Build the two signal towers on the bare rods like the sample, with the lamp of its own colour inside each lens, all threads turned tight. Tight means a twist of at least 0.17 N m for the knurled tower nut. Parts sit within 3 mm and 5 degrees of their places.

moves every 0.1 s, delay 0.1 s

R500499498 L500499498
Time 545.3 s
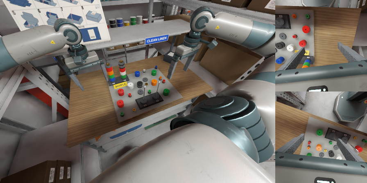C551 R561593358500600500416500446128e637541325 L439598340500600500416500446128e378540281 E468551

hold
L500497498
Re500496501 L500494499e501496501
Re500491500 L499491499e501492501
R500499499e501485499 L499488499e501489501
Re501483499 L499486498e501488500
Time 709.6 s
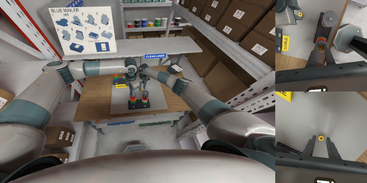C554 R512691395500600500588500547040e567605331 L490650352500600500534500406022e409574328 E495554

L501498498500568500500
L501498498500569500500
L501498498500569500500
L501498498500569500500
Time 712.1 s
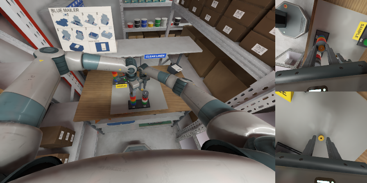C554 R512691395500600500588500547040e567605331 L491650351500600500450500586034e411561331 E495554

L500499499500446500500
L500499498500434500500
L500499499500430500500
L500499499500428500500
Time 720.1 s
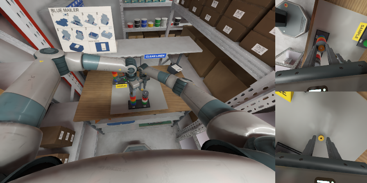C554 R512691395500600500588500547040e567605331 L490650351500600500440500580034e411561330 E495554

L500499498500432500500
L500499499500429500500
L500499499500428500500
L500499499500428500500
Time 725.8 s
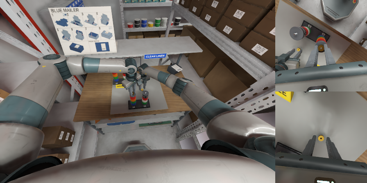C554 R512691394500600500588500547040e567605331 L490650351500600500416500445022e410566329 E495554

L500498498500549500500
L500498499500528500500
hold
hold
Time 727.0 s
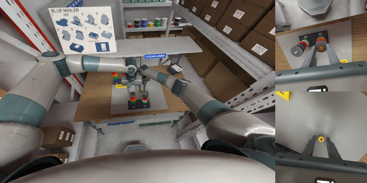C554 R512694394500600500588500547040e566606331 L490650352500600500400500495040e410565330 E495554

R500504498 L490490520500497500500
L484487524500495500500
L483488522499489500500
R500499499500500500478 L485491516498483500500
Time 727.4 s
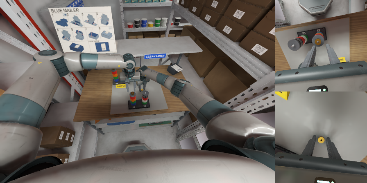C554 R512696394500600500588500547040e564606330 L487647358500600499400500492040e409563330 E495554

L488494511497479499500
L490495508497477499500
L491495507497476499500
L492495505496476499500
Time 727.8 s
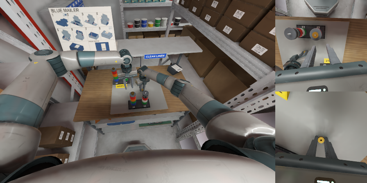C554 R512696394500600500588500547024e565606330 L483644363502600496406500465040e406562329 E495554

R500498499500500500493 L492495505497476499500
L493496505497476498500
R500493498 L493496505497477498500
R500487497 L493496505497476497500
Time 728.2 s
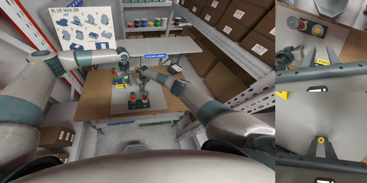C554 R512696394500600500588500547024e565606330 L480643365505600493419500441040e403563328 E495554

R500478495500497500500 L493496505497477497500
R501470492500494500500 L494496505498476497500
R501463488500490500500 L494496505498476497500
R501459484500486500500 L494496505498476497500e492501497
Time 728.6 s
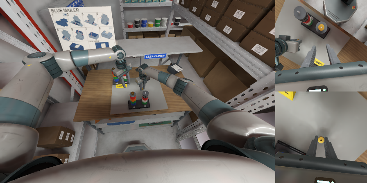C554 R512687393500600500585500552024e570604331 L478642367511599492438500421040e400564326 E495554

R501460481500483500500 L494496505498477497500e490498496
R501462480499481500500 L494496505498477497500e491501496
R501465480499480500500 L494496505499476497500e491502496
R501467480499480499500 L494496505499476497500
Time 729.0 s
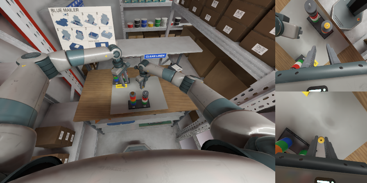C554 R512676388500600501575500566024e577601332 L476641369516599493458500409040e397563325 E495554

R500468481499480499500 L494496506499476496500
R500468482500481500500 L494496506499477496500
R500469482499481500500 L494496506500477496500
R501471482499481500500 L494496506500477496500
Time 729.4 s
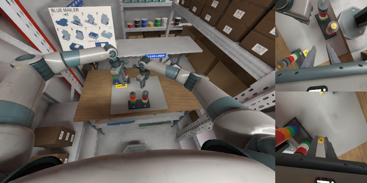C554 R512666382500600501558499581024e582596333 L474640371521598497485500401040e393564323 E495554

R501471481499480500500 L494496506500476496500
R501471481500480500500 L494496506500476496500
R502471480500480500500 L494496506501476496500
R502471479500481500500 L494496506501477497500
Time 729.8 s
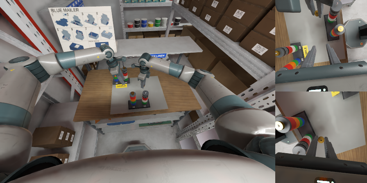C554 R512655375500600501535499594024e588591335 L472639374526597504515500401040e387565320 E495554

R502472477499481500500 L494496506501477497500
R503473475499481500500 L493496507501476497500
R504473472499481500500 L493496507502476496500
R505476468500481500500 L493495507502476496500
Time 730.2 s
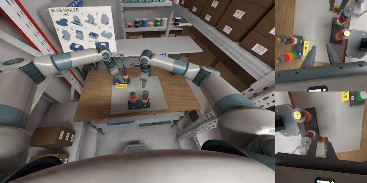C554 R513646368500600500514500599024e592587335 L470638377527595512542500409040e383565317 E495554

R507481467500483500500 L492495507502477497500
R507487467499485500500 L492495508502477497500
R508493472499489499500 L492496508503477497500e494499496
R507497478499492500500 L490496508503476497500
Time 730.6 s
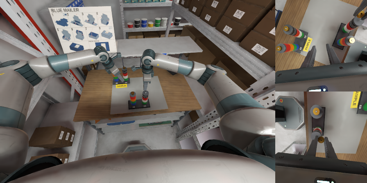C554 R515641358500600500496500600024e597585334 L467637380526594522564500423040e380566315 E495554

R504499486 L490496508503476497500
R502499493500498500500 L489495509503476497500
L489495509503476498500
L488495509503477498500
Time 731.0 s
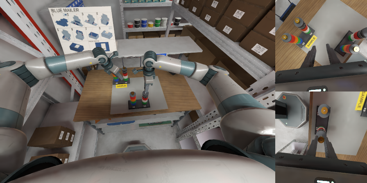C554 R516641354500600500492500600024e598585334 L464636382522593530581500441040e378566314 E495554

R500499499 L488495508503478499500
L489495508503480499500
L491495506503484499500
L493496505502488499500
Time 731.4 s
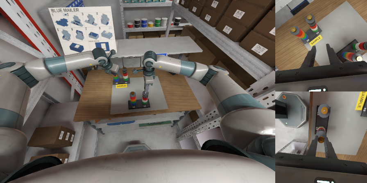C554 R516641354500600500492500600024e598585334 L460635385515591538593500463040e378566314 E495554

hold
hold
hold
hold
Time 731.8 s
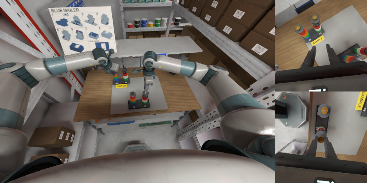C554 R516641354500600500492500600024e598585334 L458634387513591540595500470040e378567313 E495554

R500504499
R500508499
R500511499
R500510499
R500508499
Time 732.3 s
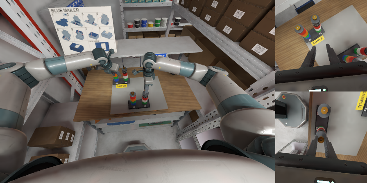C554 R516644355500600500492500600024e598586333 L458634387513591540595500470040e378567314 E495554

R500507499
R501508499
R501509499
R501508499
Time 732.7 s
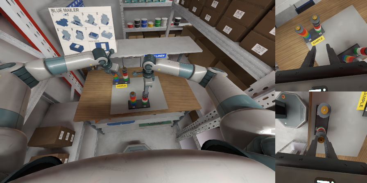C554 R516647355500600500492500600024e598588332 L458634387513591540595500470040e378567314 E495554

R500507499
hold
R500501499500503500500
R500500499500520500500
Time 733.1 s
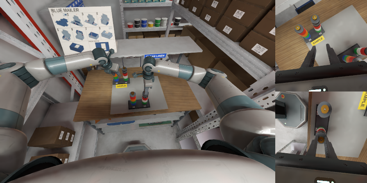C554 R516649355500600500492500600024e598589332 L458634387513591540595500470040e378567314 E495554

R500500499500541500500
R500500499500556500500
R500500499500563500500e497508498
R500500499500565500500
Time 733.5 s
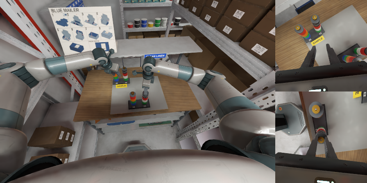C554 R516649355500600500536500593024e597592331 L458634387513591540595500470040e378567314 E495554

R500500499500565500500e498504499
R500500499500565500500e499499501
R500500499501565500500
R500499499501566500500e498503499
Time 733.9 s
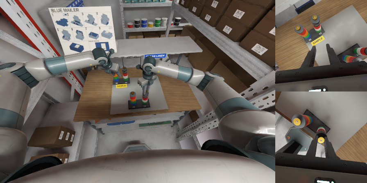C554 R516649355500600500590500544024e597593331 L458634387513591540595500470040e378567314 E495554

R500499499500566500500e499500500
R500499499500566500500
R500499499500565500500e499499501
R500499499500565500500e499498502
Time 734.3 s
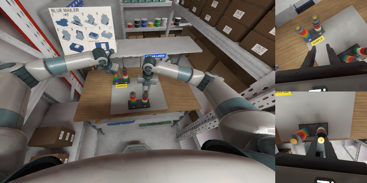C554 R516649355500600500598500480024e597593330 L458634387513591540595500470040e378567314 E495554

R500499499500566500500
R500499499500566500500
R500499499500562500500
R500499499500545500500
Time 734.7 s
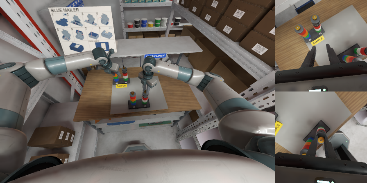C554 R516649355500600500558500419024e597594330 L458634387513591540595500470040e378567314 E495554

hold
hold
hold
hold
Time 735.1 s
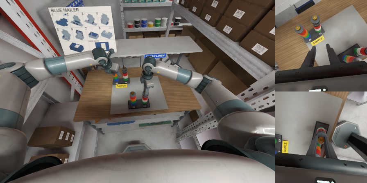C554 R516649355500600500523500403024e596597329 L458634387513591540595500470040e378567314 E495554

hold
R500499499500500500510
hold
hold
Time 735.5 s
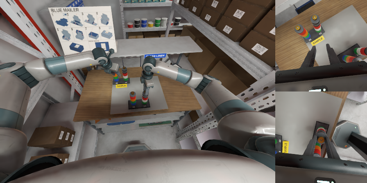C554 R516649355500600500523500403034e596597329 L458634387513591540595500470040e378567314 E495554

hold
R500500499500488500500
R500500499500466500500
R500499499500446500500
R501499499500434500500
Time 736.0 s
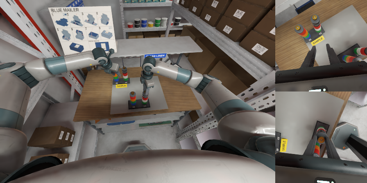C554 R516649355500600500542500409034e596595330 L458634387513591540595500470040e378567314 E495554

R501499498500429500500
R501499498500428500500
R500498499500427501500
R500499499500428500500e503479507
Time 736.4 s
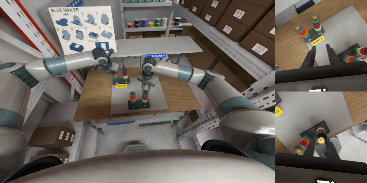C554 R516649354501600500594499467034e598589332 L458634387513591540595500470040e378567314 E495554

R500499499500428500500
R500499499500428500500
R501499499500427500500
R500499499500427501500
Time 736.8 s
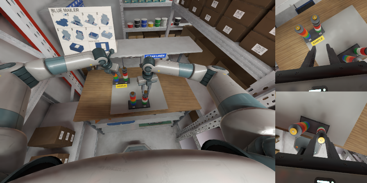C554 R516650355501600500588499547034e598583334 L458634387513591540595500470040e378567314 E495554

R501499499500427500500
R500499498499428500500
R500499499500428500500
R500499499500428500500
